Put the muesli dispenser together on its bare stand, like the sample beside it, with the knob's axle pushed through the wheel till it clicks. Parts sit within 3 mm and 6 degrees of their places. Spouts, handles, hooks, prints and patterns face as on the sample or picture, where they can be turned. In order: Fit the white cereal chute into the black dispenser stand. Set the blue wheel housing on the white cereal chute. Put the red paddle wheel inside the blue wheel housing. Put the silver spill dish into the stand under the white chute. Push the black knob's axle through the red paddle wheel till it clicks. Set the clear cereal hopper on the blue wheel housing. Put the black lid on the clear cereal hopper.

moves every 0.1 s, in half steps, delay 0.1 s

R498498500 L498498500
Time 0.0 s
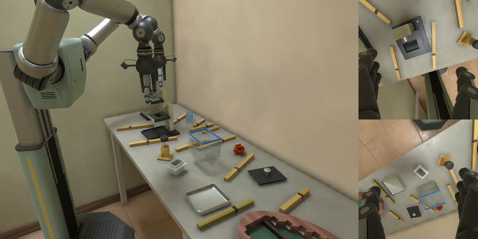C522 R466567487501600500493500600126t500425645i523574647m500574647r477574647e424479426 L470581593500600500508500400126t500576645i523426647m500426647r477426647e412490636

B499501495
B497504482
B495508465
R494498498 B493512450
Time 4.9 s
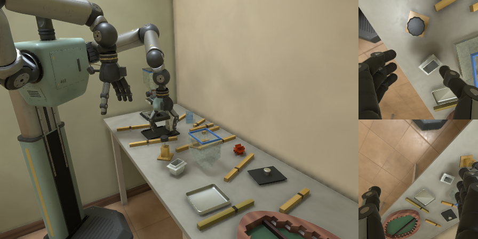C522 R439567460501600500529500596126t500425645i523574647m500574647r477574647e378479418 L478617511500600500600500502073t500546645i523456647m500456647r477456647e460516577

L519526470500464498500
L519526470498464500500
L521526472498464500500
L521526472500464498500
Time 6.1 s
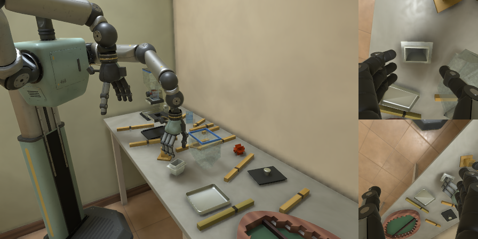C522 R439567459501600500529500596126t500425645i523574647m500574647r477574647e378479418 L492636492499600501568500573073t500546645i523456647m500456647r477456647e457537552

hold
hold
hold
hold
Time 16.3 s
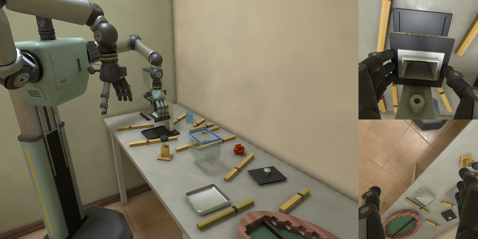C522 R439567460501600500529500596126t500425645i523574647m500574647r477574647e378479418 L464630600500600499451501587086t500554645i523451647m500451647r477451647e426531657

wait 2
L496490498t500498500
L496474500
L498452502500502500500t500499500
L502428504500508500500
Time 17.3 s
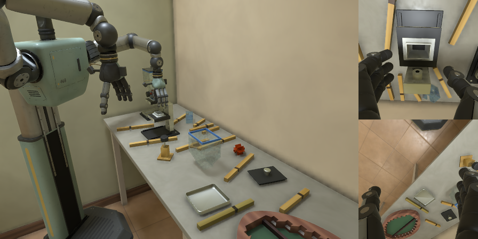C522 R439567460501600500529500596126t500425645i523574647m500574647r477574647e378479418 L466612602500600498458501591086t500553645i523450647m500449647r477449647e422527659

L559458555502518500500e502460490
L571480565500518500500e508472488
L573502569500518498500e516482484
L573522569502518498500e526498482
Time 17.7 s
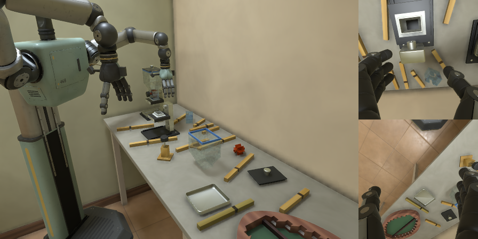C522 R439567460501600500529500596126t500425645i523574647m500574647r477574647e378479418 L478603614499600499470501595086t500553645i523450647m500449647r477449647e421519658

L571534563502518498500e534506479
L567548561502518498500e538516477
L563556557502518498500e540528475
L559564553502518498500e545534471
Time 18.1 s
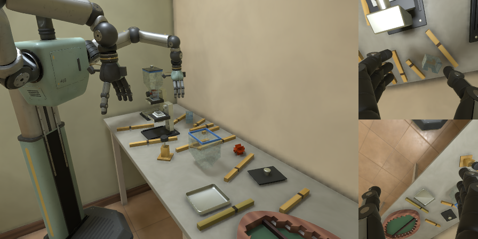C522 R439567460501600500529500596126t500425645i523574647m500574647r477574647e378479418 L494611628499600499483501599086t500553645i523450647m500449647r477449647e428520653

L555568549500518496500e547536467
L549572545500518496500e545538465
L543574541502518498500e545546463
L533562531502516498500e539550465
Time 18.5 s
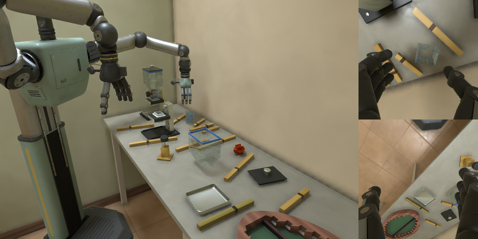C522 R439567460501600500529500596126t500425645i523574647m500574647r477574647e378479418 L506626640499600499496501600086t500553645i523450647m500449647r477449647e437527647

L524548520500510498500
L512526510500506498500
hold
L496498500
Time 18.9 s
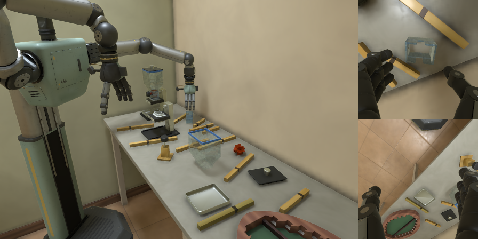C522 R440567460501600500529500596126t500425645i523574647m500574647r477574647e378479418 L512637645499600500505500600086t500553645i523450647m500449647r477449647e443535641

hold
hold
L494512498
L490530500500498500500
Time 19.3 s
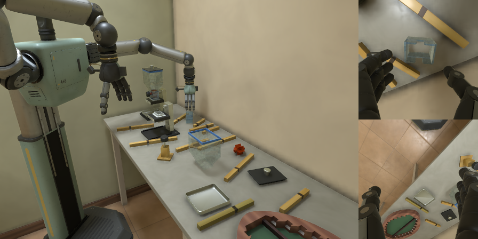C522 R439567460501600500529500596126t500425645i523574647m500574647r477574647e378479418 L512637645500600500505500600086t500553645i523450647m500449647r477449647e443535641

L486546502
L486556502500498498500
L490554500
L496542498
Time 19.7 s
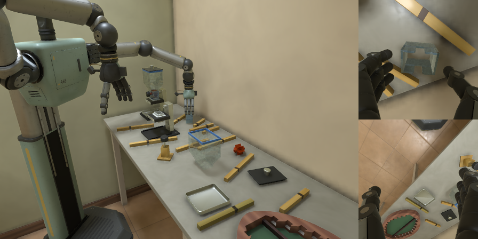C522 R439567460501600500529500596126t500425645i523574647m500574647r477574647e378479418 L510646646500600500504500600086t500553645i523450647m500449647r477449647e443540641

L498524498
hold
L498498498
hold
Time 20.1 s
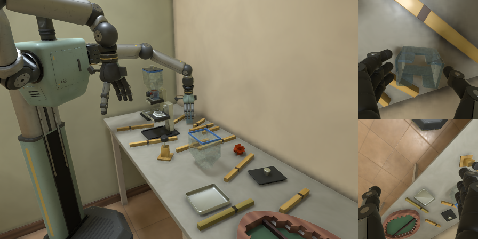C522 R439567460501600500529500596126t500425645i523574647m500574647r477574647e378479418 L510653646500600500504500600086t500553645i523450647m500449647r477449647e444543640

Lt500499500i500501500m500501500r500501500
Lt500496500i500504500m500504500r500504500
Lt500492500i500508500m500507500r500508500
Lt500489500i500510500m500510500r500510500
Lt500490500i500505500m500505500r500505500
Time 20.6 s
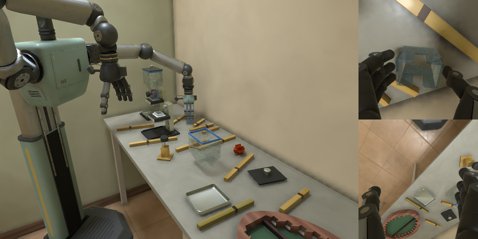C522 R439567460501600500529500596126t500425645i523574647m500574647r477574647e378479418 L510653646500600500504500600077t500548645i523455647m500454647r477454647e444543640

Li500505500m500505500r500505500
Lt500505500i500501500m500501500r500501500
Lt500502500i500503500m500503500r500503500
Lt500496500i500505500m500505500r500505500
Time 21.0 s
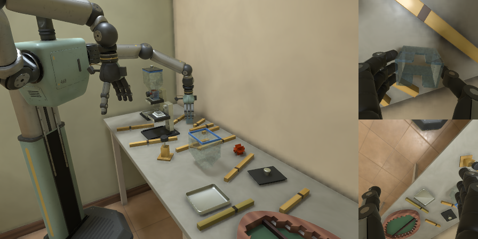C522 R439567460501600500529500596126t500425645i523574647m500574647r477574647e378479418 L510653646500600500504500600069t500545645i523459647m500458647r477458647e444543640

Lt500489499i500509499m500508499r500509499
Lm500508499
L496490498t500489499i500508499r500508499
L496480498
L496474498
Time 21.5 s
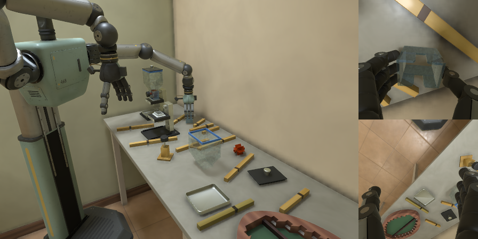C522 R439567460501600500529500596126t500425645i523574647m500574647r477574647e378479418 L510652646500600500504500600065t500544645i523462646m500462646r477462646e444543640

L496474500t500488499
L496480500
hold
hold
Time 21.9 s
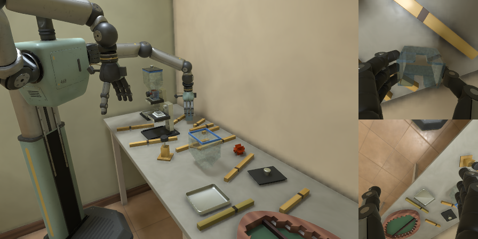C522 R439567460501600500529500596126t500425645i523574647m500574647r477574647e378479418 L510648646501600500504500600064t500544645i523462646m500462646r477462646e443541642

L498498498
hold
R496494498e506494502 L496492498e504502494
R496482498e506484502 L496480498e504492494
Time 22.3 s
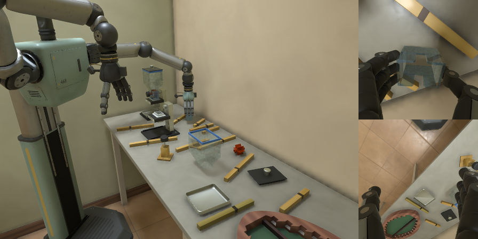C522 R439567460501600500529500596126t500425645i523574647m500574647r477574647e378479418 L510648646500600500504500600064t500544645i523462646m500462646r477462646e443541642

R496470500e506470502 L498466500e504474494
R496458500e504460502 L498456500e506462494
R496448498e502454504 L498446498e504456496
R496444498e502454504 L496442498e504454496
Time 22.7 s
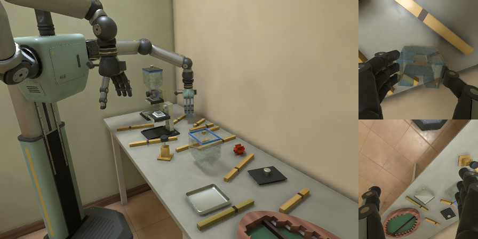C522 R439561460501600500529500596126t500425645i523574647m500574647r477574647e378473418 L510642646500600500504500600064t500544645i523462646m500462646r477462646e443535642

R496452498e504456504 L496448498e504456494
R498460498e506460502 L496456500e506460492
R498462498e506460502 L498460498e506464492
R498456498e504458502 L498454498e506460494
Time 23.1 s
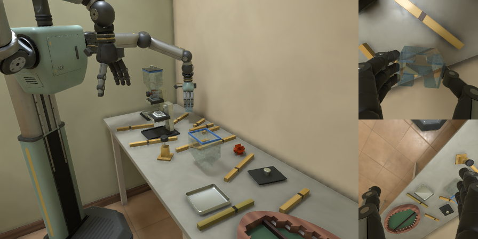C522 R439551460501600500529500596126t500425645i523574647m500574647r477574647e377463418 L510631646500600500504500600064t500544645i523462646m500462646r477462646e442525642

R496456498e504458502 L496454498e504460494
R496456500e506458502 L496454500e504460494
R496456500e506458502 L496454500e506460492
R496460498e506460502 L496458498e506462492
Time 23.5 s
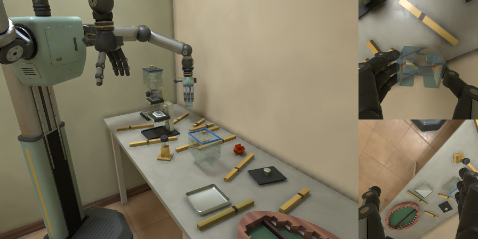C522 R439541460501600500529500596126t500425645i523574647m500574647r477574647e377454418 L510622646500600500504500600064t500544645i523462646m500462646r477462646e442516642

R496468498e508462500 L498464498e508464490
R496480498e508474500 L498478498e508476490
hold
hold
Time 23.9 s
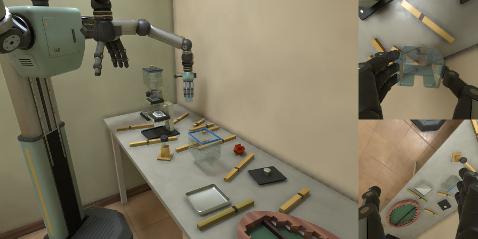C522 R439534460501600500529500596126t500425645i523574647m500574647r477574647e378446418 L510615646500600500504500600064t500544645i523462646m500462646r477462646e443508642

hold
hold
hold
L482482490500496500500
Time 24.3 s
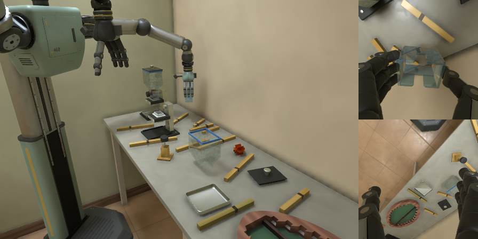C522 R439534460501600500529500596126t500425645i523574647m500574647r477574647e378446418 L510615646500600500504500600064t500544645i523462646m500462646r477462646e443508642

L466470481500492500500
R496498498 L447456471500488500500
L433448463500486500500
L425444455500484502500
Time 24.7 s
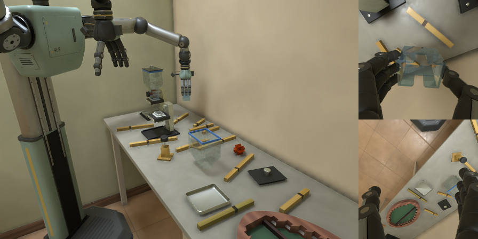C522 R439534460500600500529500596126t500425645i523574647m500574647r477574647e378446418 L504610642500600500498500600064t500544645i523462646m500462646r477462646e436505649

L419442448500482502500
L419446444500480502500
L419452442500480502500
L419460438498482502500
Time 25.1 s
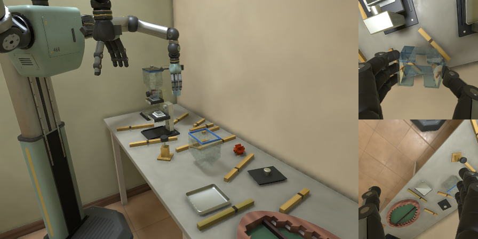C522 R439534460501600500529500596126t500425645i523574647m500574647r477574647e378446418 L488598632501600501485500599064t500544645i523462646m500462646r477462646e423503659

L415466434498482502500
L417482430500482502500
L423502427500480502500
L439534429500480504500
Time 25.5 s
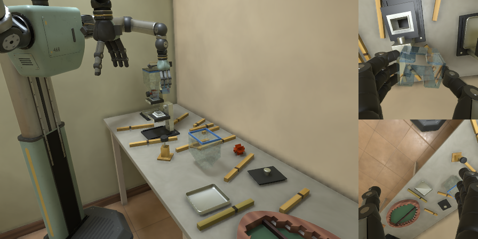C522 R439534460501600500529500596126t500425645i523574647m500574647r477574647e378446418 L471591618501600501471500596064t500544645i523462646m500462646r477462646e416504663

L459560433500482502500e538502477
L481576446498482502500e549504473
L495580458498484502500e551508469
L503568472498486500500
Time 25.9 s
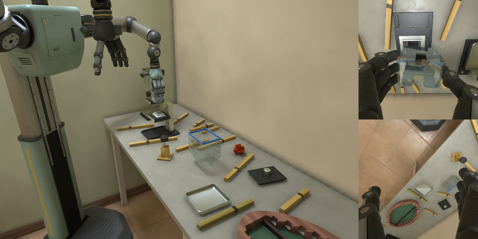C522 R439534460501600500529500596126t500425645i523574647m500574647r477574647e378446418 L462603604500600501458499591064t500544645i523462646m500462646r477462646e423505659

L504548484500490498500
L500522492
hold
hold
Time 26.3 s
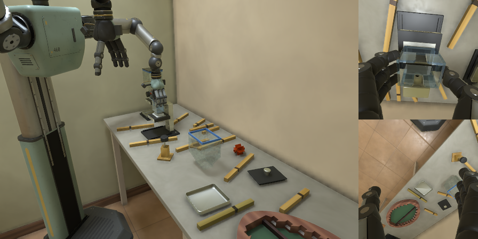C522 R439534460501600500529500596126t500425645i523574647m500574647r477574647e378446418 L463614600500600501451499587064t500544645i523462646m500462646r477462646e429507654

hold
L498498498
L500502498498500500500
L500506498498498498500
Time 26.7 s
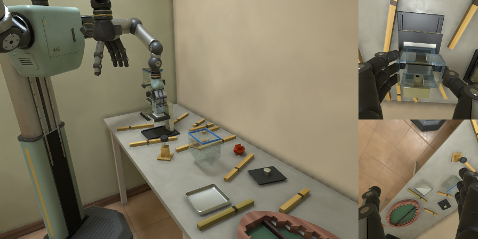C522 R439534460501600500529500596126t500425645i523574647m500574647r477574647e378446418 L463614600500600500451500587064t500544645i523462646m500462646r477462646e429507654

L498508500
L496510500
L498510498
L498510498
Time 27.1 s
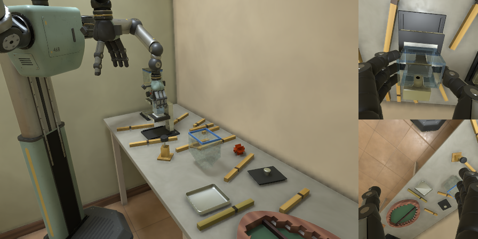C522 R439534460501600500529500596126t500425645i523574647m500574647r477574647e378446418 L463616600501600500451501587064t500544645i523462646m500462646r477462646e429508655

L498508500
L498508500
L498510498
L498510498
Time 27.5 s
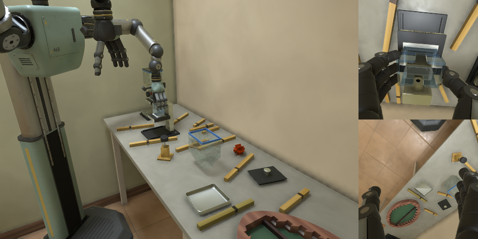C522 R439534460501600500529500596126t500425645i523574647m500574647r477574647e378446418 L463619600501600500451501587064t500544645i523462646m500462646r477462646e430508654

L498508500
hold
L498498500
hold
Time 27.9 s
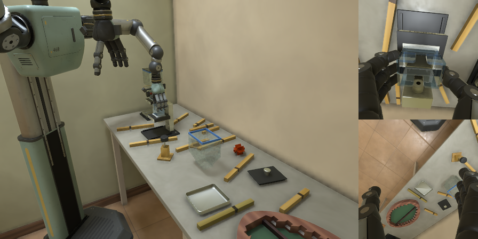C522 R439534460501600500529500596126t500425645i523574647m500574647r477574647e378446418 L463620600501600500451501587064t500544645i523462646m500462646r477462646e431509653

hold
hold
hold
L496498498
Lt500491500i500502501m500504501r500502501
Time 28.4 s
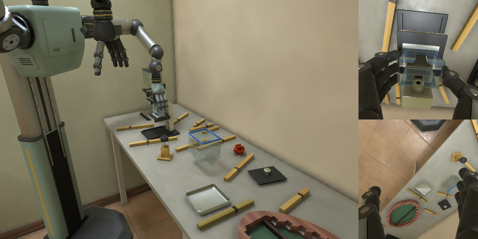C522 R439534460501600500529500596126t500425645i523574647m500574647r477574647e378446418 L463620600501600500451501587064t500544645i523462646m500462646r477462646e430509653

Lt500501503i500486503m500494503r500490502
Lt500516504i500462498m500482503r500463499
Lt500528501i500446488m500469500r500446488
Lt500526498i500451481r500450482
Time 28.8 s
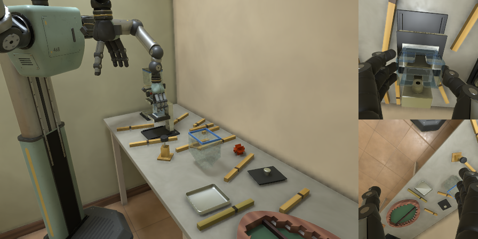C522 R439534460501600500529500596126t500425645i523574647m500574647r477574647e378446418 L463620600501600500451501587074t500547647i523448649m500455649r477450649e430509654

Lt500517497i500476488m500482497r500476488
L498498500t500509498i500487490m500491498r500488492
Lt500505499i500493494r500492494
Lt500505498
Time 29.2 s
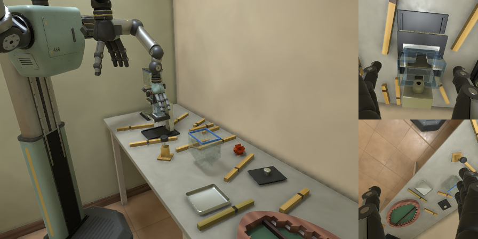C522 R439534460501600500529500596126t500425645i523574647m500574647r477574647e378446418 L463620600501600500451501587126t500572646i523403634m500428647r477404634e430509654

L496490500t500498499m500503500
L496478500t500494499m500507500
L498468498t500490500m500510500
L498464498t500490499m500510499
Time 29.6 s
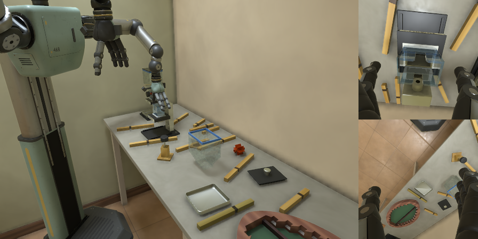C522 R439534460501600500529500596126t500425645i523574647m500574647r477574647e378446418 L463618600501600500451501587124t500572645i523397629m500430647r477397629e430508654

L498464500t500491499m500510499
L498464500t500492500m500510500
L498464500t500494500m500510500
L498464498t500494500m500511500
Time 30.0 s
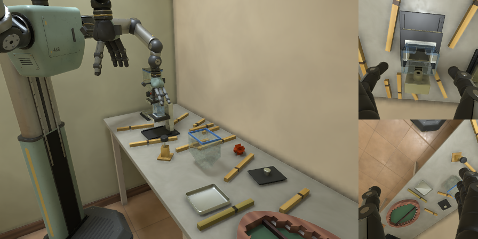C522 R439534460501600500529500596126t500425645i523574647m500574647r477574647e378446418 L463611600501600499451501587100t500561645i523397629m500442647r477397629e428507656

L496466498t500493500m500511500
L496466498t500493500m500511500
L498472500t500492500m500512500
Lt500492500m500512500
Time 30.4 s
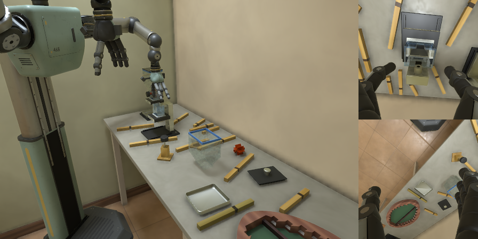C522 R439534460501600500529500596126t500425645i523574647m500574647r477574647e378446418 L463604600501600499451501587081t500554645i523397629m500455647r477397629e426505657

L498496498t500491500m500510500
Lt500491500m500505500
Lt500491500m500504500
Lt500491500m500502500
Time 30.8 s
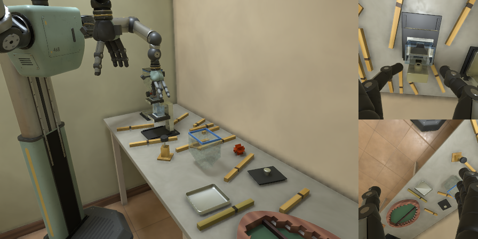C522 R439534460501600500529500596126t500425645i523574647m500574647r477574647e378446418 L463602600501600500451501587060t500545645i523397629m500467647r477397629e426505657

Lt500490500
Lt500498499i500501501m500505499r500501501
Lt500495499i500504504m500510498r500503502 B501499500
Lt500498500i500500501m500499500r500501500 B505495500
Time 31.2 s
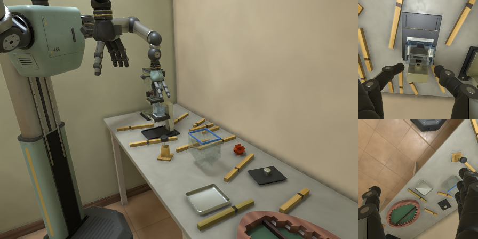C522 R439534460501600500529500596126t500425645i523574647m500574647r477574647e378446418 L463602600501600500451501587049t500536645i523397629m500469647r477397629e426505657

Lt500497500m500501500 B511490500
Lm500495501r500498498 B516484500
Li500499499 B521480500
Lt500499500r500499500 B527475500
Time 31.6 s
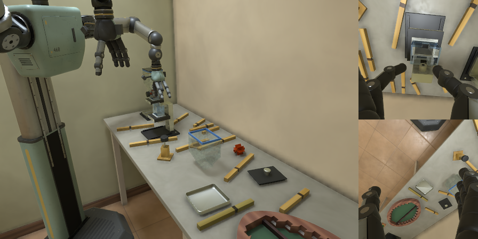C522 R442534456501600500529500596126t500425645i523574647m500574647r477574647e381446413 L466602596501600499451501587044t500534645i523399630m500472646r477399629e429505652

Li500498498 B531471500
Lm500499500 B534467500
B539463501
B542460501
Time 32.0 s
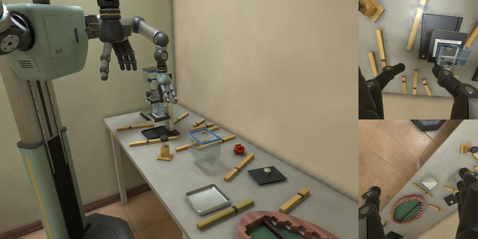C522 R451534440501600500529500596126t500425645i523574647m500574647r477574647e390446398 L475602580501600499451501587046t500533645i523399631m500470647r477397629e438505637

B545457500
B547454500
B550452500
B550452500
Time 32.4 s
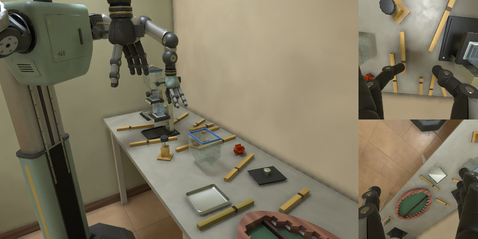C522 R464534417501600500529500596126t500425645i523574647m500574647r477574647e403446375 L488602557501600499450501587046t500533645i523399631m500469647r477398629e451505614

B552450500
B552450501
B553450501
B552451500
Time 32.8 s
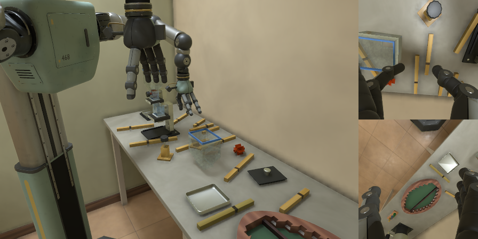C522 R480534390501600500529500596126t500425645i523574647m500574647r477574647e419446348 L504602530501600500450501587046t500533645i523399631m500469647r477398629e466505587

L498498498 B550452500
B548454500
B545456500
B543458500
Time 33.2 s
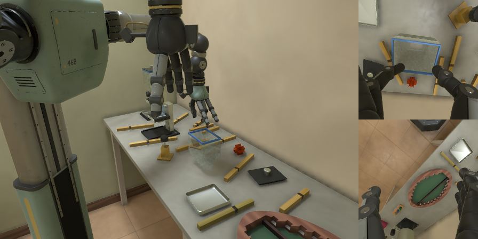C522 R496535363500600500528500596126t500425645i523574647m500574647r477574647e434446322 L519602503501600500450501587046t500533645i523399631m500469647r477398629e481505561

B540462500
B536466500
B533469500
B528473501
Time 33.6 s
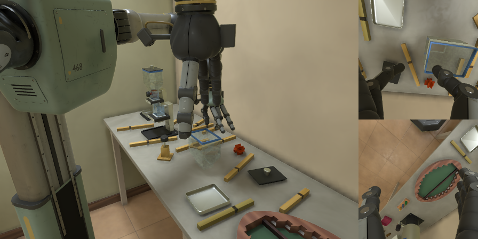C522 R507534342501600500528499596126t500425645i523574647m500574647r477574647e446446301 L531602482501600500450501587046t500533645i523399631m500469647r477398629e493505540

B523478500
B518483500
B512488500
B507493500
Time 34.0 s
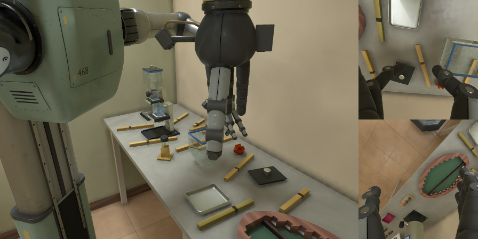C522 R515534329500600500528499596126t500425645i523574647m500574647r477574647e453446288 L538602470501600500450501587046t500533645i523399631m500469647r477398629e500505528

hold
hold
hold
hold
